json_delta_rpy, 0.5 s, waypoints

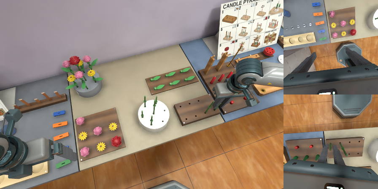R 514 -330 86, 0 0 -100, 20 98 0, 22. L 442 353 245, 0 0 -100, 0 -100 0, 128. Base. Camera 298 90 793, 47 -12 -88, -29 -96 -2

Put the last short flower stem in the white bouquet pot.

{"right": {"position": {"x": 0.1, "y": 0.3, "z": 3.6}, "grip": 0.00}, "left": {"rotation": {"roll": -0.1, "pitch": 0.0, "yaw": 0.0}}}
